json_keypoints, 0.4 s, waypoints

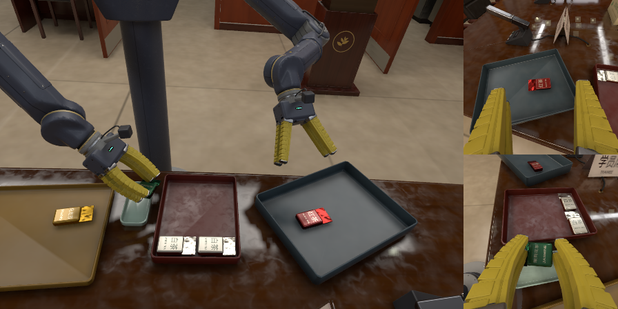R 668 8 849, 29 70 -66, 92 -39 0, 47. L 704 401 928, 78 11 -61, 14 -99 0, 110. Camera 1220 64 1426, -73 20 -65, 20 98 8
{"right": {"points": [633.6, -75.9, 927.8, 637.5, 20.8, 849.3, 699.1, -5.0, 849.0]}, "left": {"points": [610.2, 387.7, 1001.8, 713.2, 336.3, 928.3, 694.8, 465.2, 927.8]}}

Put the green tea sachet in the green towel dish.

{"right": {"points": [647.7, -93.5, 922.4, 641.3, 1.6, 842.8, 702.8, -15.5, 843.1]}, "left": {"points": [610.2, 387.7, 1001.8, 713.1, 336.1, 928.4, 694.8, 465.1, 927.8]}}
